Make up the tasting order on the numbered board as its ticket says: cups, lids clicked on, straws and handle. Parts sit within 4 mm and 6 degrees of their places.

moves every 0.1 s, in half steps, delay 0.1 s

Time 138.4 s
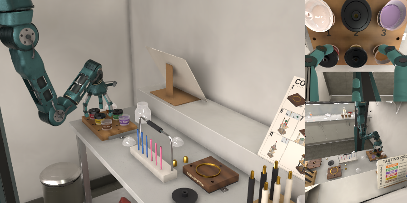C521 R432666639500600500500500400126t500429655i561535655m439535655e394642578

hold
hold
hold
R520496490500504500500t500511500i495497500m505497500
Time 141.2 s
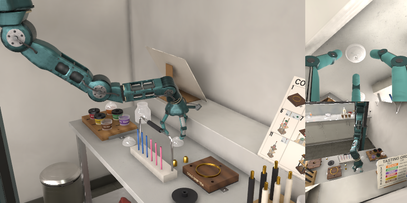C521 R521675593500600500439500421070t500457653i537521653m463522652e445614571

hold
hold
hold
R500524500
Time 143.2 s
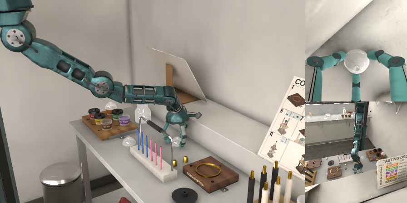C521 R522685594500600500439500421055t500466653i531518653m468518652e448610571

R462482520500504500500m505497499
R446486530500506500500
R447492528500506500500
R459496521500504500500
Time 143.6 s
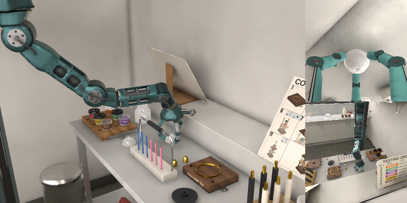C521 R516683597500600500438500422054t500467652i531518652m469518652e438621572

R480500510
hold
hold
R500500500
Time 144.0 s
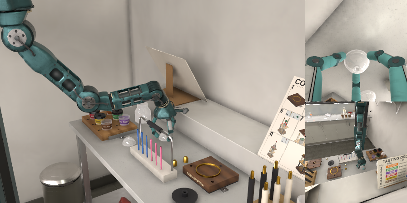C521 R509682601500600500436501423054t500467652i531518652m469518652e433626573

hold
hold
hold
hold
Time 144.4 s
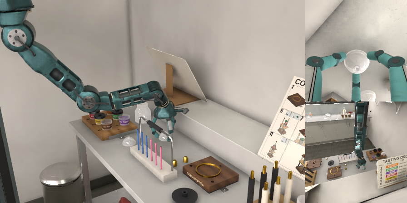C521 R509682601500600500436500423053t500467652i531518652m469518652e433625573

hold
R498496499
R498488499e500488500
R500476500e500472500
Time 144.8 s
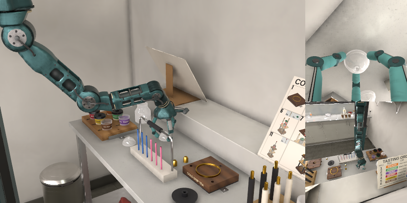C521 R509681601500600500436500423053t500467652i531518652m469518652e433626573

R500462500e502460501
R500454500e500458500
R500448500e500458500
R500450500e502458501
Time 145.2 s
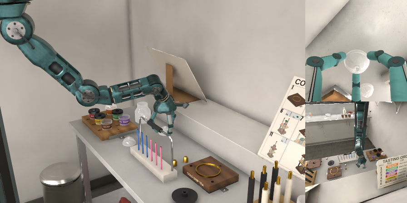C521 R509674600500600500436500423053t500467652i531518652m469518652e433618573

R500456500e500458500
R500458500e500458500
R500460500e500458500
R500460500e500458500
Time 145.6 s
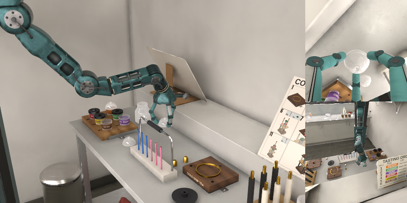C521 R509665600500600500436500423053t500467652i531518652m469518652e433609573

R500456500e500458500
R500458500e500458500
R500460500e500458500
R500460500e500458500
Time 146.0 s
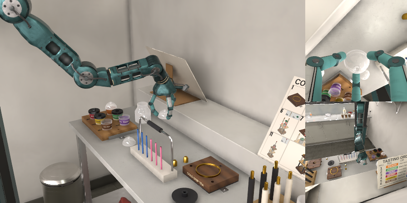C521 R509655600500600500436500423053t500467652i531518652m469518652e433600573

R500458500m506498499e500458500
R500462500m506498499e500458500
R500472500i494498498m506498498e500460500
R500486500i494498498m506498498e500476500
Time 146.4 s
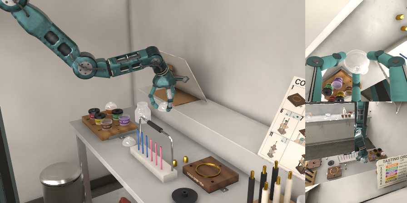C521 R509645600500600500436500423053t500467652i531518652m469518652e433590573

Ri494498499m506498499
Ri494498499m505498499
Ri494498499m505498499
Ri494498499m506498499
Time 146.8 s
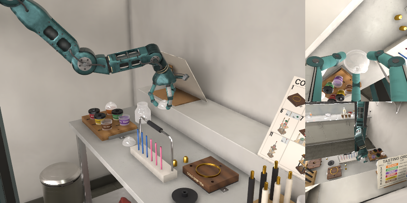C521 R509644600500600500436500423053t500467652i530518652m469518652e433587573

Ri494498499m506498499
R488504508500498500500i494498498m506498498
R471512520500496500500i494498498m506498498
R448522536500490500500i494498498m506498498
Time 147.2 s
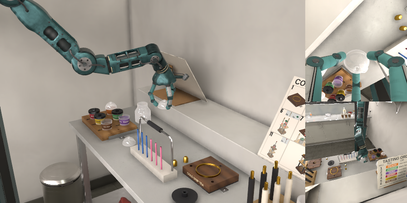C521 R508644601500600500436501423053t500467652i530518652m469518652e432588573

R427528552500482500500i494498499m505498499
R414534562500476500500i494498499m505499499
R408538565500474500500i494498499m505499499
R405540568499472502500i494498498m506498499
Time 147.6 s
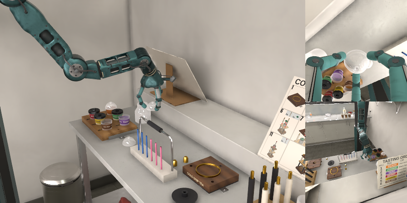C521 R494650611501600500446501416053t500466652i530518652m469518652e421595576

R405540568499470502500i494498498m506498499
R411538564502474501500i494498498m506498499
R415536560502478501500i494498499m506498499
R431528550502484501500i494498499m506498499
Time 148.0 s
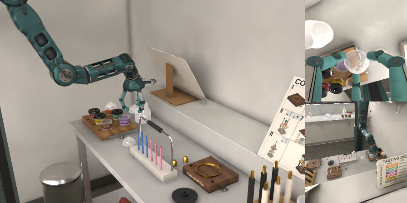C521 R473659626500600500465500406053t500466652i530517652m469518652e409600578

R451520535500490500500i494498499m506498499
R473512521500494500500i494498498m506498498
Ri494498498m506498498
R500500500i494498498m506498498
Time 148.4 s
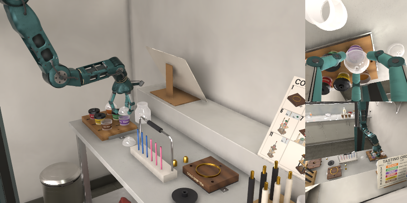C521 R462663634501600500473500404053t500466652i530517652m469518652e403602579

R501500498502500501500i494498499m506498499
Ri494498499m506499499
Ri494498499m506499499
R499508502i494498498m506498498
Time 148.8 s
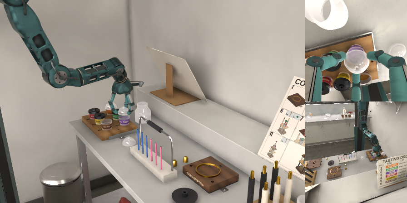C521 R461664634500600500474500403053t500466652i530518652m469518652e403602579

R501520503t500503499i494498498m506498498
R501526503501500498500i494498498m506498498
R500524500i494498499m505499499
R498514499t500504499i494498499m505499499
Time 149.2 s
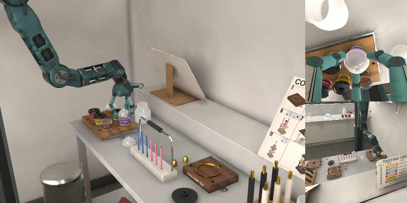C521 R461667635501600501474501403053t500466652i530517652m469518652e403601579

R500504500i495498499m505499499
Ri494498499m505498499
Ri494498498m505498499
Ri495498499m505499499
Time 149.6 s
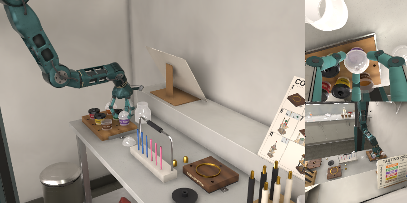C521 R461669635501600501474501403053t500466652i530517652m469518652e403601579

Rt500502500i497499500m503499500
Rt500499500i501500500m500500499
Rm499500500
Rt500498500i501501500m498501500
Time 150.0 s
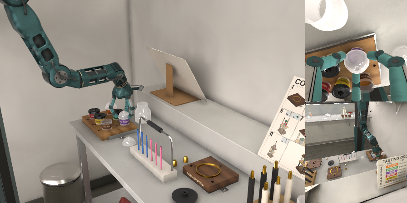C521 R461669635501600501474501403054t500466653i531518653m469518652e403601579

Rt500498500i502501500m498501500
Rt500497500i503502500m497502500
Rt500497500m498501500
Rt500497500m499500500
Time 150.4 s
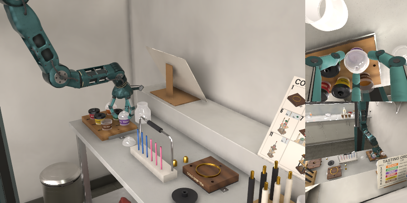C521 R461669635501600501474501403059t500463653i533519653m467519652e403602579

hold
hold
hold
Rm500500501
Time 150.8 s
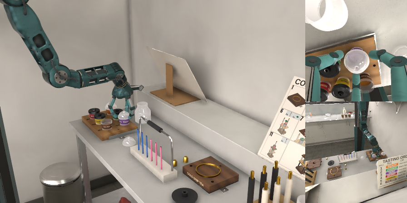C521 R461669635501600501474501403063t500460653i535520653m466520652e403602579

R500480500
R500452500
R500454500
R498478499
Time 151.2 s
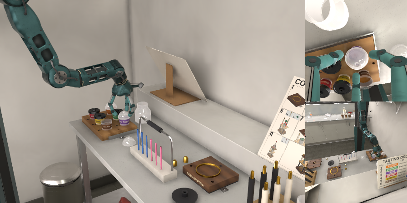C521 R461664635501600501474501403064t500460653i535520653m465520653e403602579

hold
hold
R502500501t500501500i499500500m501499500
Rt500505500i496497500m505497500
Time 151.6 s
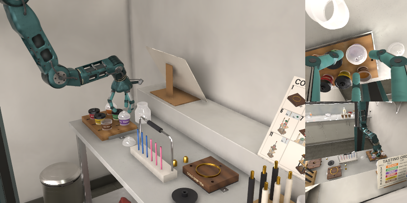C521 R461661635501600501474501403063t500460653i535520653m466520653e403602578

hold
Rt500506500i496497500m505497500
Rt500506500i496497500m505497500
Rt500506500i496497500m505497500
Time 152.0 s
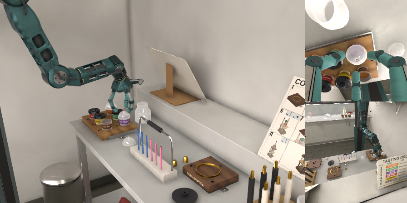C521 R461661635501600501474501403054t500465653i531518652m470517653e403602579

Rt500506500i496497500m505497500
Rt500506500i496497500m505497500
Rt500505500i496498500m505497500
Rt500505500i496497500m505497500
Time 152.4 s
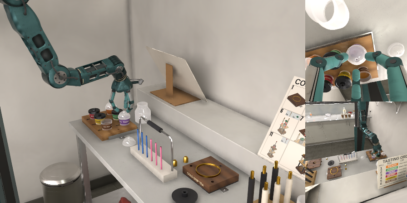C521 R461661635501600501474501403042t500472653i527515652m475514653e403602579

Rt500505500i496497500m505497500
Rt500505500i496497500m505497500
Rt500505500i496497500m505497500
Rt500505500i496497500m505497500
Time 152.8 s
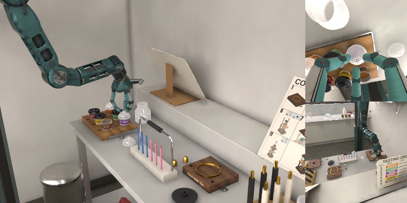C521 R461661635501600501474501403028t500479653i521512653m481511653e403602579

Rt500505500i496497500m505497500
Rt500505500i496497500m505497500
Rt500505500i495497500m505497500
Rt500506500i495497500m505497500
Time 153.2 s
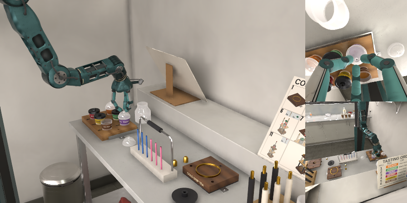C521 R461661635501600501474501403016t500485653i516510653m487507653e403602579

Rt500505500i495497500m506497500
Rt500506500i495497500m506497500
Rt500506500i495497500m505497499
Ri495497500
